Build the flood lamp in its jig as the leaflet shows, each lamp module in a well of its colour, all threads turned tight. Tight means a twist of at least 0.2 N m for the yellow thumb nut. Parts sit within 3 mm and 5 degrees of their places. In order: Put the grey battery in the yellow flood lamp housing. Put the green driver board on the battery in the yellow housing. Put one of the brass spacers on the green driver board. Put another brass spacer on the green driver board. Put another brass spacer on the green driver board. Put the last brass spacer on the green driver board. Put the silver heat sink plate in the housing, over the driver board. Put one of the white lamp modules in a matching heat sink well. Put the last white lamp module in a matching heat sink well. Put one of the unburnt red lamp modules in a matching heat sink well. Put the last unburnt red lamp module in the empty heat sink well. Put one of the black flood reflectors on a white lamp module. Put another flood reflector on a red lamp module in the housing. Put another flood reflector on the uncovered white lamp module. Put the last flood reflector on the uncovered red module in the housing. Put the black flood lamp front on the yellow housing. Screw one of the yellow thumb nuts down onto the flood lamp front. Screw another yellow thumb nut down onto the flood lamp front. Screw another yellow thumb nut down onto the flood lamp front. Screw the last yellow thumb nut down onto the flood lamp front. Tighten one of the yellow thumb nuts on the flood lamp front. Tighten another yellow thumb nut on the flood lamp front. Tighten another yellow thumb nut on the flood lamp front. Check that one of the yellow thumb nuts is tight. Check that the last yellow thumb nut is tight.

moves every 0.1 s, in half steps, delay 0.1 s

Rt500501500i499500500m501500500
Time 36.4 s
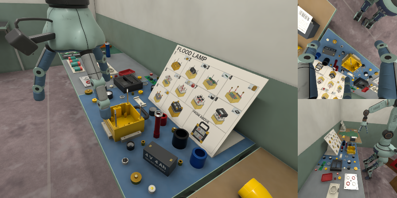C532 R473541321500600500433501574142t500418647i571541647m429541647e397446295

R511500489498496496500t500512500i490494500m510494500
R530500474493490488500
R555500452489484483500t500511500i491495500m509495500
R575500432486482479500t500507499i491495499m509495499
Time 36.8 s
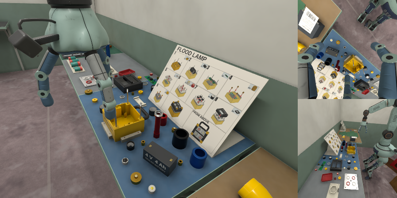C532 R478541317506600496430507571126t500429647i562535647m438535647e397446295

R588502419486482479500t500506500i491495500m509495500
R596502413484482479500t500505500i491495500m509495500
R600500410482482479500t500506500i490494500m510494500
R594502413482482479500t500507500i490494500m510494500
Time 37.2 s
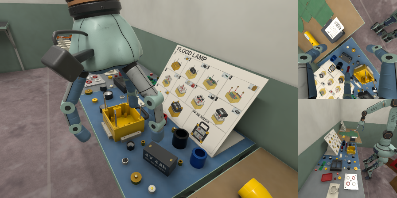C532 R497541299521597488423524559107t500436647i552530647m448530647e403447296

R590518417482482479500t500508500i490494500m510494500
R584542422485484481500t500508500i490494500m510494500
R573560432489490487500t500508500i491495500m509495500
R560568445t500508500i496498500m504498500
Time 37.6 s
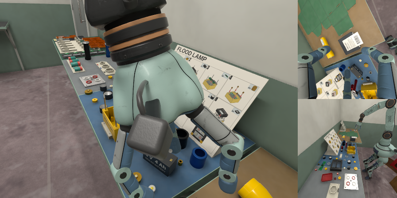C532 R517547281535592481420540545083t500445647i540523647m460523647e415450295

R553574452t500508500i497498500m503498500
R547576458t500502500
R543580461t500508499i486492497m514492497
R543582461t500505500i499500500m501500500
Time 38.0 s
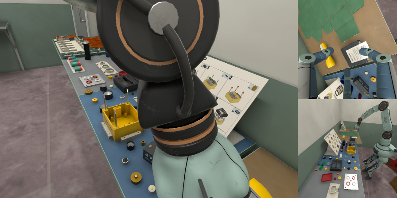C532 R528563271536591480420542544072t500453647i536521647m464521647e431457293

R538574465i501501500m499501500
R528558474t500502500
R517536485
R506516494
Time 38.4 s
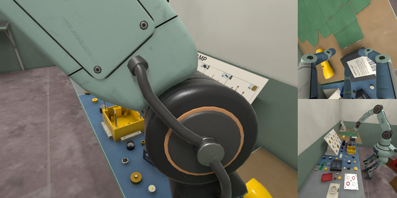C532 R535577264536591480421542544066t500458647i535520647m465520647e445465289

hold
hold
hold
B501501500
B502504499
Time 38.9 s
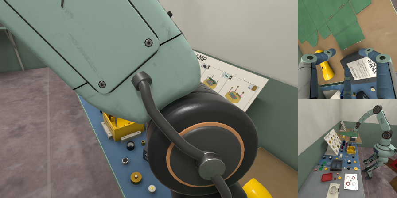C532 R535578264537591480421542544067t500459646i535521647m465521647e446466289

B505508497
B508512496
B510516495
B512519494
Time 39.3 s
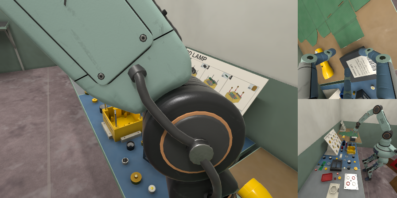C532 R534578267537591480421542545067t500459646i535521647m465521647e445466292

B515523493
B517526492
B518529491
B519531490
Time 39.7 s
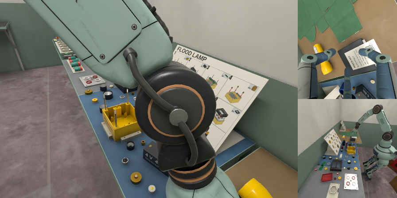C532 R532578276536591479422542547067t500459646i535521647m465521647e444466302

B521533489
B523534489
B523535489
B524537488
